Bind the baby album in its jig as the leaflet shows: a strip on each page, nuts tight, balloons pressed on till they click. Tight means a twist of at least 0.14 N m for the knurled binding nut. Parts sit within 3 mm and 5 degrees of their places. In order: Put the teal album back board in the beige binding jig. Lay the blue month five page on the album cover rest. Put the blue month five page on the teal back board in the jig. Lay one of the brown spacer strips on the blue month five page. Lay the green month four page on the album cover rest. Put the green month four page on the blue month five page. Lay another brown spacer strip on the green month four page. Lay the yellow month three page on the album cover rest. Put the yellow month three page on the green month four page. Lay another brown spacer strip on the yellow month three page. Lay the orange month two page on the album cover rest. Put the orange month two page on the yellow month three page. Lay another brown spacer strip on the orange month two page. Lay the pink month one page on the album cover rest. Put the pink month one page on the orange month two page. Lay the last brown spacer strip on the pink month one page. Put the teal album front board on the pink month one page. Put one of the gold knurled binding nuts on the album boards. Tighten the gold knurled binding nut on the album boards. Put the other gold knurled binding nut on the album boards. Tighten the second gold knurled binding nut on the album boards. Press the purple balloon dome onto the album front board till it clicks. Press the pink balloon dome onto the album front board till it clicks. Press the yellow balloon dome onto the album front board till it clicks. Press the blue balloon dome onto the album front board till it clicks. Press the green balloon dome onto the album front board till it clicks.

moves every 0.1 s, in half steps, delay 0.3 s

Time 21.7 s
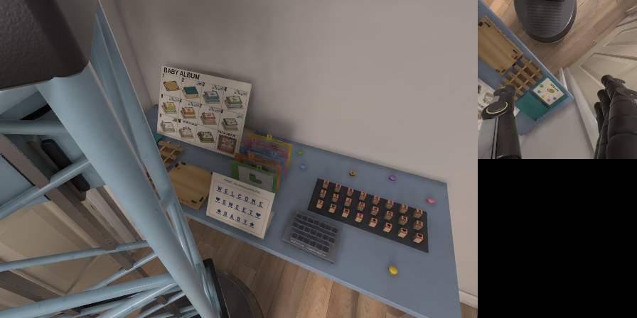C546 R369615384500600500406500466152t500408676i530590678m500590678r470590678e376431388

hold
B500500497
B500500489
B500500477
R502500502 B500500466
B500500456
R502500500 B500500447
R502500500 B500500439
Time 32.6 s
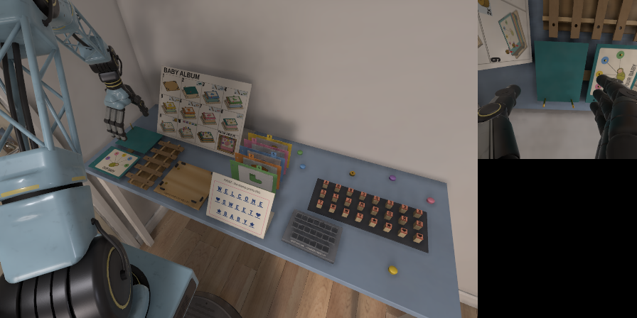C546 R378659459500600500456500410141t500417676i530581679m500581679r470581679e404520372

hold
hold
R500526502498498502500
R497552504
R497560506498498502500
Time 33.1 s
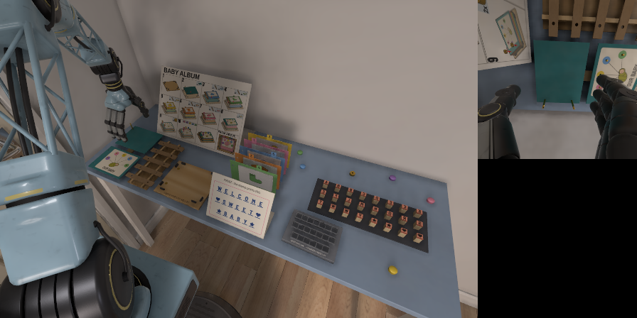C546 R378660460500600500456500410141t500417676i530581679m500581679r470581679e404520372

R496548501498498502500
R498536500
R500530500
R500518500
R500508500
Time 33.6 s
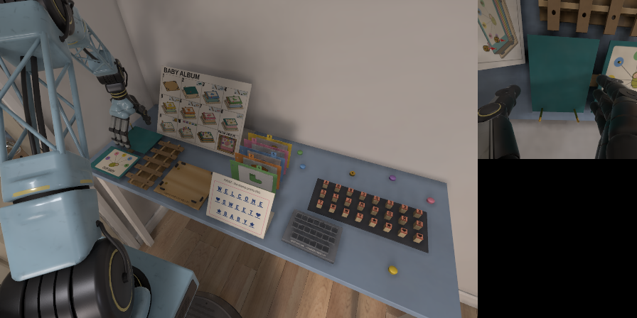C546 R377672460499600498458497409141t500417676i530581679m500581679r470581679e404529378

R500502500
R500502498
R499502494
R497500492
R495500489
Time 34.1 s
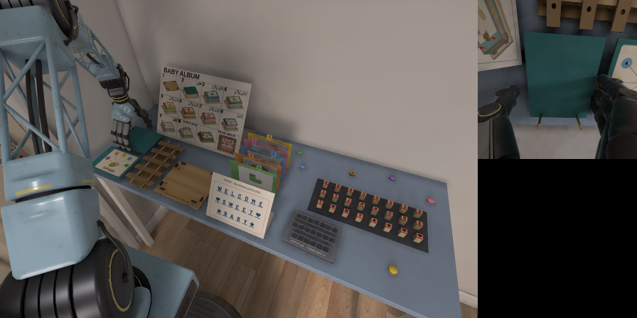C546 R377675460499600498458498409141t500417676i530581679m500581679r470581679e404530379

R495500489
R497500492
R498500498e490500497
R502500502
R503502506
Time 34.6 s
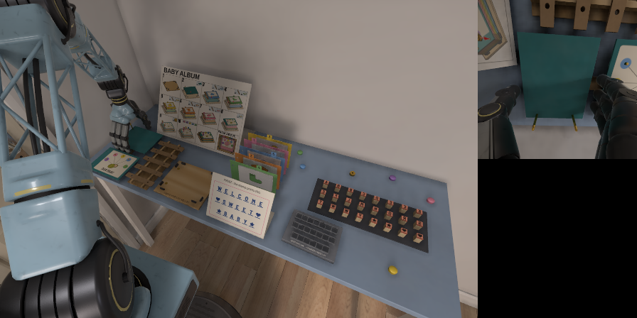C546 R376675458499600498458498409141t500417676i530581679m500581679r470581679e404529378

R503504506
R502506502
hold
hold
hold
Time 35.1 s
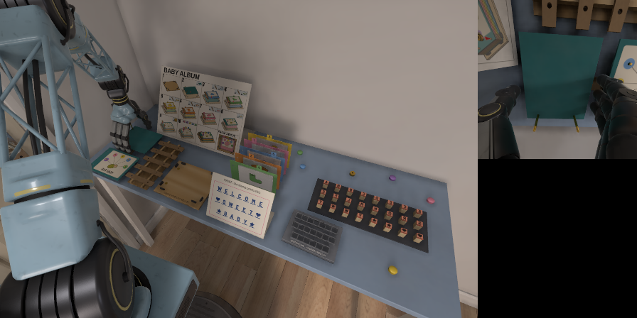C546 R376676459499600498458498409141t500417676i530581679m500581679r470581679e403530378

Rt500504500i500498500m500498500r500498500
Rt500507500i500494500m500494500r500494500
Rt500510500i500491500m500491500r500491500
Rt500509499i500490499m500490499r500490499
Rt500499501i500502500m500502500r500502500
Rt500502502i500502501m500503501r500503501
Rt500504502r500503501
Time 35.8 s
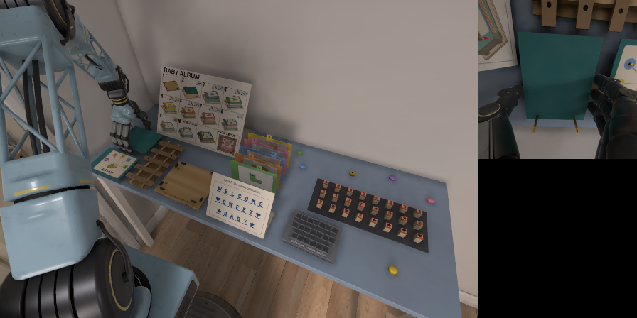C546 R376676459499600498458498409126t500424676i530573678m500573678r470573678e403530378

Rt500507500i500496500m500496500r500496500
R500500500t500505500i500496500
hold
Rt500505501
R500486498
R501464494t500506501
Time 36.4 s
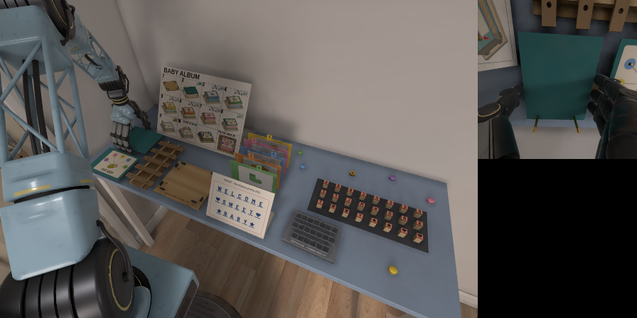C546 R376676459499600498458498409126t500425676i530575678m500574678r470574678e403530378

R504454482
R511460465
R526472445
R543484425
R560492413e526444459
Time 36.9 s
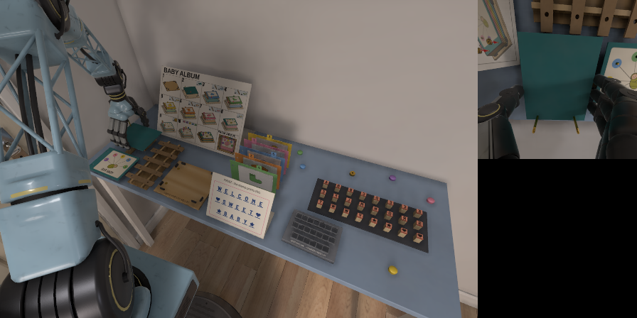C546 R377669455499600498458498409126t500425676i530575678m500575678r470574678e405523374

R576498416
R586500419
R590502419
R588502419498502500500e543464470
R586502421e541466469
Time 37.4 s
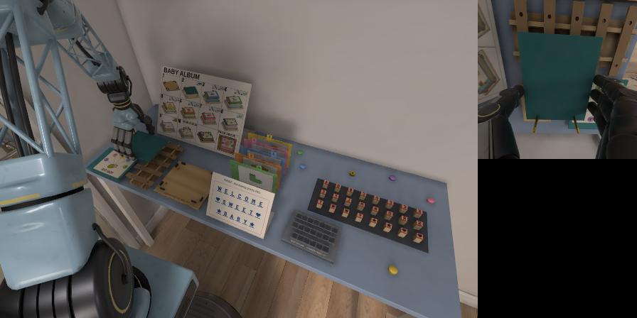C546 R394667434499600499458498409126t500425676i530575678m500575678r470574678e413509364

R588502421e544468472
R592502422e548472472
R593504426e552478477
R594508432e555484481
R595510440e554490487
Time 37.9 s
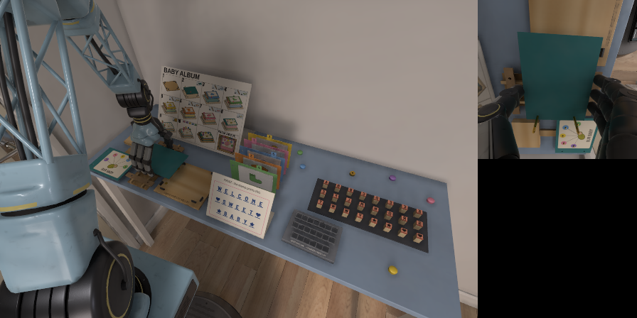C546 R418668413499600499457498410126t500425676i530575678m500575678r470574678e426499355

R594512450e554494491
R578510462e551498495
R552508475e545500496
R530504484e533502496
R519502491e523502497
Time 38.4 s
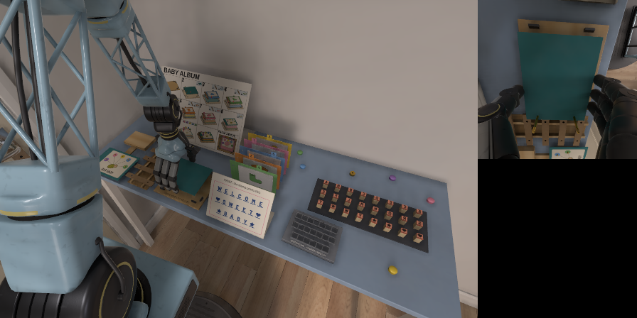C546 R442671398499600499457498410126t500425676i530575678m500575678r470574678e441496351

R511500495
hold
R500500500
hold
hold
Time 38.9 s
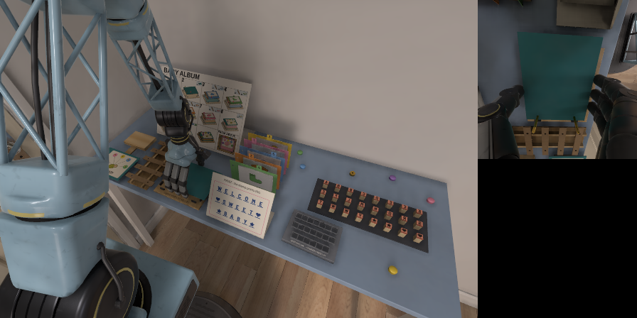C546 R447671396499600498457498410126t500425676i530575678m500575678r470574678e447496351

hold
R492500503
R481500507e495504505
R475502509e493504507
R475504509498500498500e491506509
R481504507e491506507
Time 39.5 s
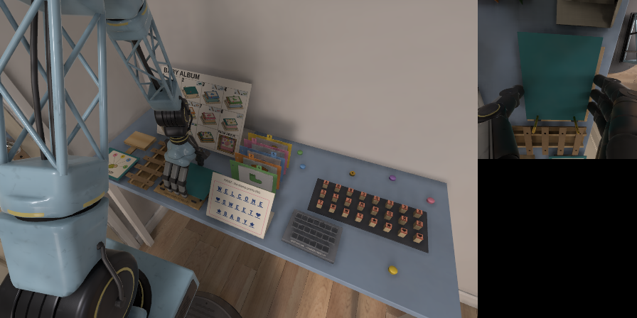C546 R445672396499600498457498410126t500425676i530575678m500575678r470574678e446497351

R487504506e491504507
R492504503
R496506501
R498508502
R500508500
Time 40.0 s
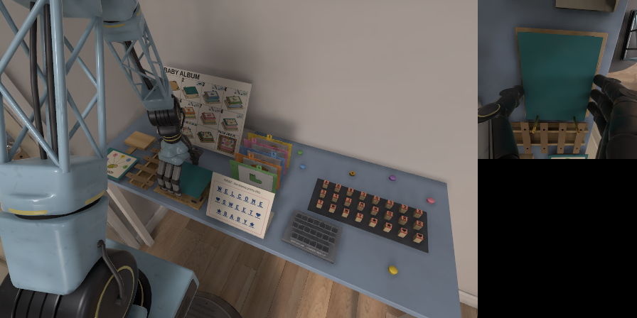C546 R441673398500600497457497410126t500425676i530575678m500575678r470574678e444498353

R500508500
R500510498
R500508500
R500506500
hold
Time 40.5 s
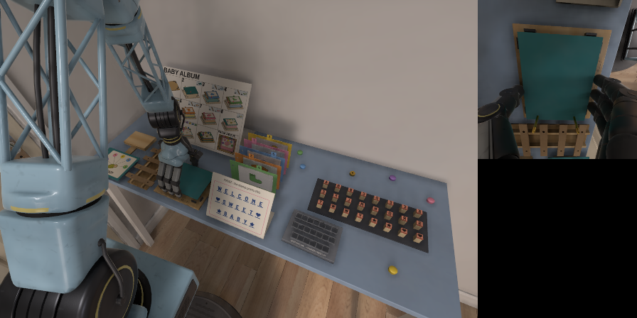C546 R440675398500600497457498410126t500425676i530575678m500575678r470574678e444500355

Rt500504500i500498500
Rt500501500i500499500m500499500r500499500
R502498500t500499500i500501500m500501500r500501500
R502496500
R500496500t500499500i500501500m500501500r500501500
R500496500t500499500i500502500m500502500r500502500
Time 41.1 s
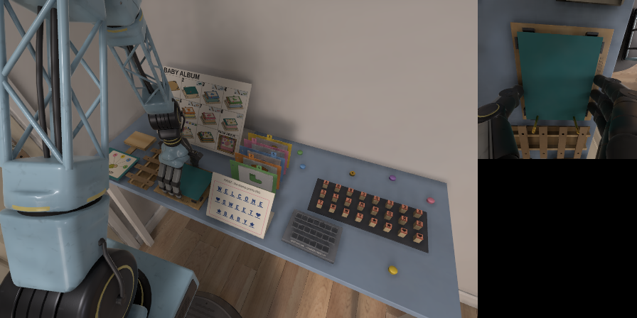C546 R440676398500600497457498410128t500424676i530575678m500575678r470575678e444500356

R500492500t500495500i500505500m500505500r500505500
R502468498t500494500m500505500r500505500
R505442497502500500500
R513434492
R522446489502500500500
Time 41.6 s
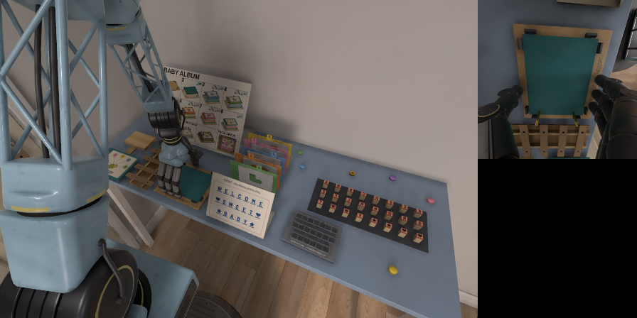C546 R441673398500600497457498410137t500419676i530580678m500580678r470580678e444498353

R517470494502500500500
R506490497
hold
hold
R516476502t500503500i500498500m500498500r500498500
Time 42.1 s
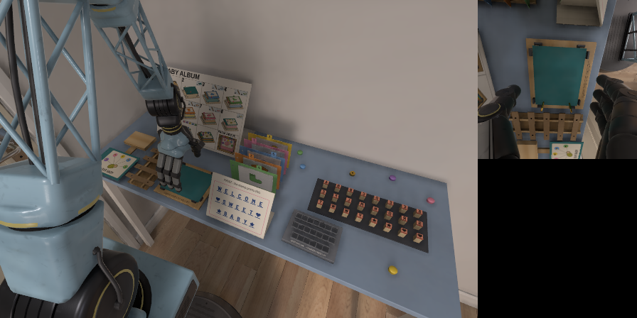C546 R444661397500600500457500410141t500417676i530581678m500581678r470581678e446490342

R534448503t500506500i500495500m500494500r500494500e508476455
R550424503500502500500t500509500i500492500m500491500r500491500e511468435
R558414504500506500500t500510500i500490500m500490500r500490500e510468431
R560420504500518500500t500508500i500490500m500490500r500490500
R558434504500528500500t500506500i500489500m500489500r500489500
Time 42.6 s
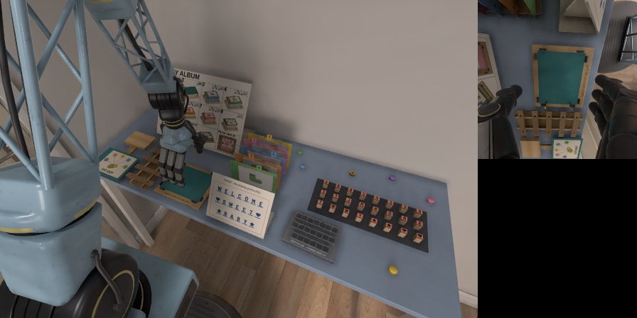C546 R450652397500600500457500410129t500423676i530576678m500575678r470575678e448486334

R552452505500542500500t500505500i500489500m500489500r500489500
R546468504498554500500t500506500i500488500m500489500r500488500
R540482503498566500500t500507499i500489500m500489500r500488500
R536492503498574498500t500508499i500489500m500488500r500488500
R534498501500576498500t500509500i500489500m500488500r500489500
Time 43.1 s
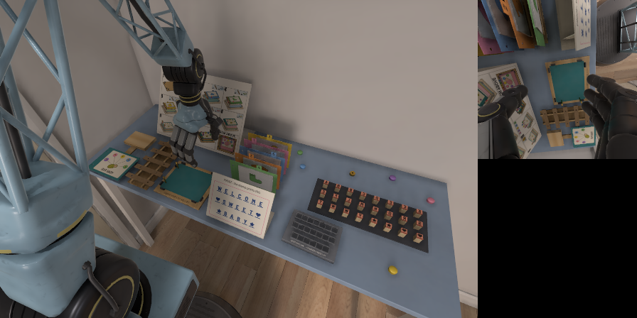C546 R465636398499600500431500428104t500432676i530559678m500559678r470559678e449481322

R536500503500578498500t500510500i500488500m500488500r500489500
R536500503500578500500t500510500i500488500m500488500r500489500
R534500503500578500500t500510500i500488500m500488500r500488500
R534498501500578498500t500510500i500488500m500488500r500488500
R534498503498578498500t500511500i500488500m500488500r500488500e488504514
